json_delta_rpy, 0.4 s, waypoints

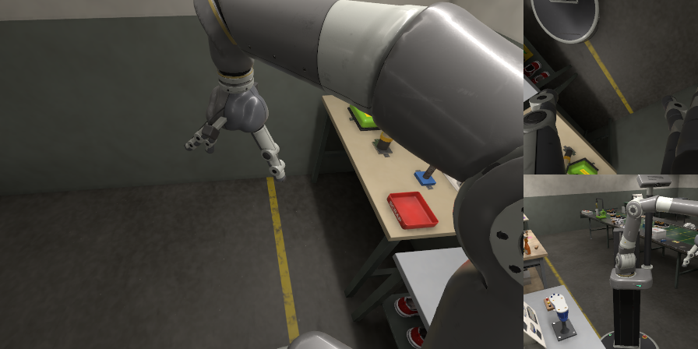R 342 425 469, 0 0 -100, 0 100 0, 152, tips 0 -93 176, 30 122 159, 0 90 178, -30 122 159. Base. Head 29 48. Camera 9 195 857, 59 32 -74, 48 -88 0

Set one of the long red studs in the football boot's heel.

{"arm": {"position": {"x": 0.4, "y": -1.1, "z": -0.2}, "rotation": {"roll": 0.1, "pitch": 0.0, "yaw": 0.0}, "thumb": {"thumb_x": 0.0, "thumb_y": 0.3, "thumb_z": 0.1}, "index": {"index_x": 0.0, "index_y": 3.3, "index_z": -3.2}, "ring": {"ring_x": 0.0, "ring_y": 3.3, "ring_z": -3.2}}, "base": {"forward": 0.1, "left": 0.0, "turn_left": -12.7}}
